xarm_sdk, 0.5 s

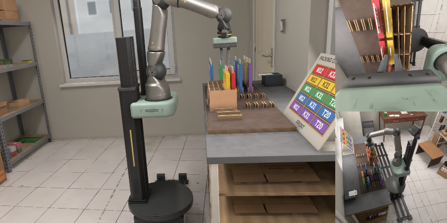R 417 -168 1090, 0 0 -100, -100 -1 0, 16. Base. Camera 317 -1680 1251, -13 96 -25, 99 12 -7
arm.set_servo_cartesian([416.8, -168.4, 1090.1, -179.9, 0.0, -89.3])
arm.set_gripper_position(122)
base.move(0.0, 0.0, 0.0)

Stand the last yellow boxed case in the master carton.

arm.set_servo_cartesian([441.5, -108.7, 1132.1, -180.0, 0.0, -89.3])
base.move(0.0, -0.2, 0.0)
